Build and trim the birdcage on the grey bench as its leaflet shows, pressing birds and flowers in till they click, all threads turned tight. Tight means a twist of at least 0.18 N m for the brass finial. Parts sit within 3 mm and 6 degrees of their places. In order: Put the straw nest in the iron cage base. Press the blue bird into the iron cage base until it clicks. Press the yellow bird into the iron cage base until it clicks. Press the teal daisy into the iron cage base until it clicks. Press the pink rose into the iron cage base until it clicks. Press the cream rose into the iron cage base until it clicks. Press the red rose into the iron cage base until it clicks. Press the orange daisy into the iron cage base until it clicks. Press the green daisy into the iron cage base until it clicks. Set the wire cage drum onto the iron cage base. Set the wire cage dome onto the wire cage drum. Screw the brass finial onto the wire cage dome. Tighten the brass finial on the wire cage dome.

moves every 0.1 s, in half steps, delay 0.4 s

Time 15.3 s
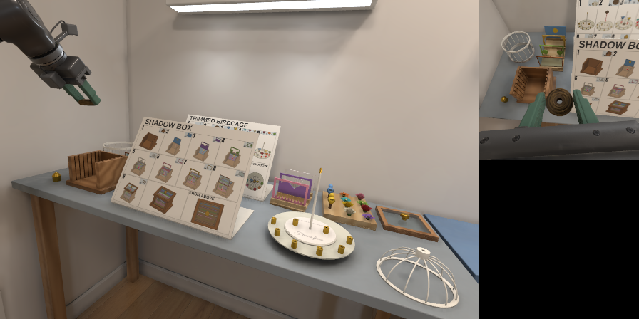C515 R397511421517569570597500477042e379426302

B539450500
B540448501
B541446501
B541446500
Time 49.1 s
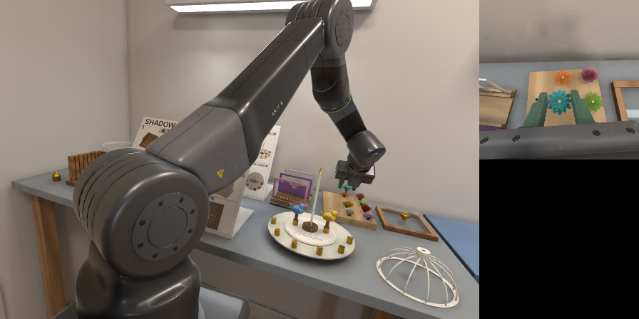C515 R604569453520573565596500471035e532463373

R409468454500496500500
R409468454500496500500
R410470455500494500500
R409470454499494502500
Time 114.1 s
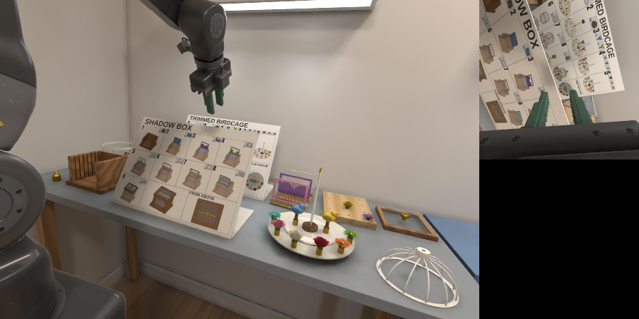C515 R484508426510578562551443564032e428424321

R453494539495450462500
R453496539495448462500
R454496537495450462500
R457498537497450463500
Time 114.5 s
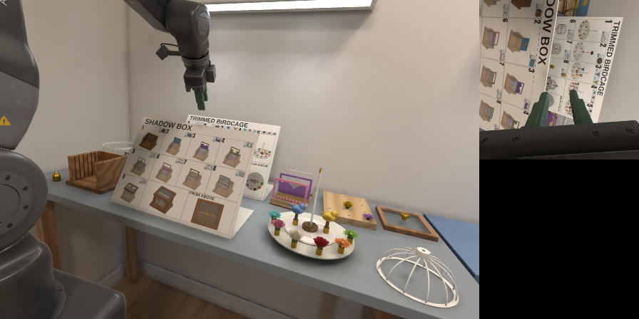C515 R474507435508578561505438578032e427424324

R457500537495450462500
R457502537495450462500
R457504537495450462500
R458506535495450462500
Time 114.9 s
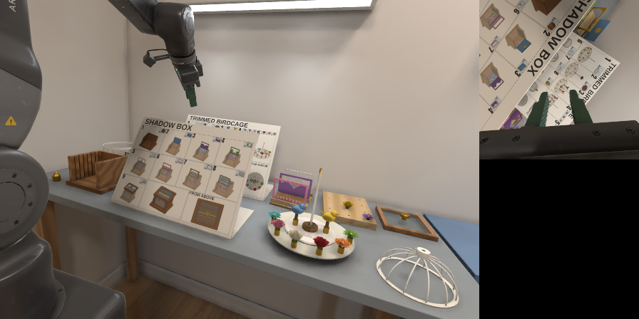C515 R462506445508579561452450572032e427425328

R458506535495452462500
R458510535493452461500
R458512535493450461500
R460514534493450461500
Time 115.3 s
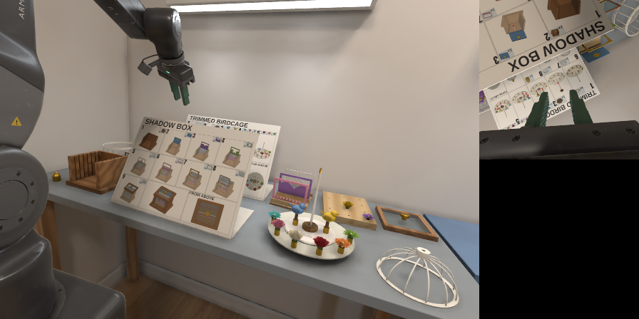C515 R453507453508579560416473547032e426426334

R460516534493452461500
R460518534493452461500
R460520534493450461500
R461522533493450461500
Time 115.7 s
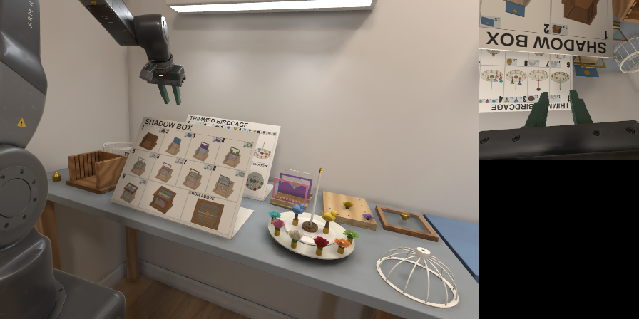C515 R444509462509580559401503512032e423428342

R460524532493452461500
R461526533493452461500
R460528534493452461500
R460528534493452461500
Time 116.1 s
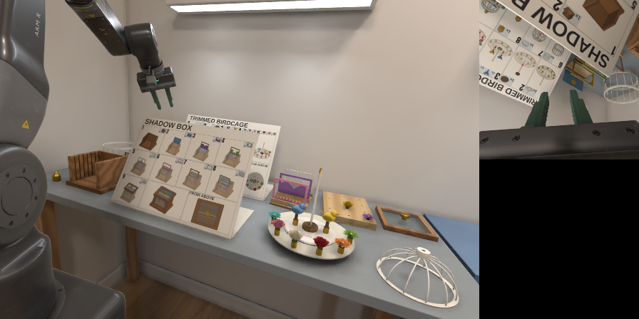C515 R435514470512581558409532474032e420431350

R459530533492452460500
R459530533492452460500
R459530536493452461500
R458530538493450461500
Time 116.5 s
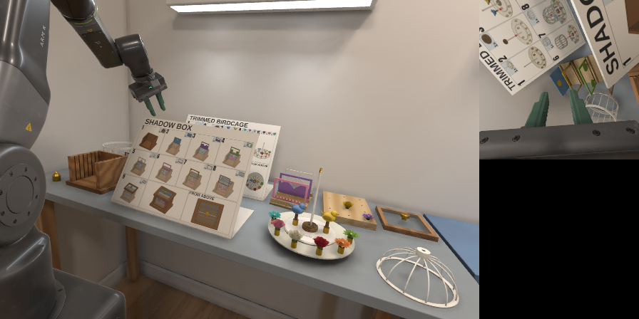C515 R426520478515580558438553442032e416435359

R458530538493450461500
R457532537493452461500
R454532537494452459500
R453532542494452459500
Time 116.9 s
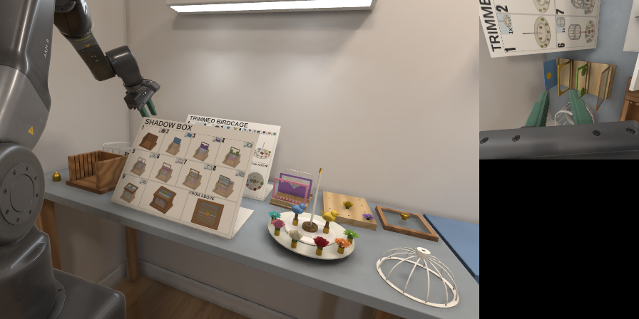C515 R418526485517579558476561424032e411440368

R450536544494454459500
R444544550495454462500
R437548557497454463500
R437552560498456461500
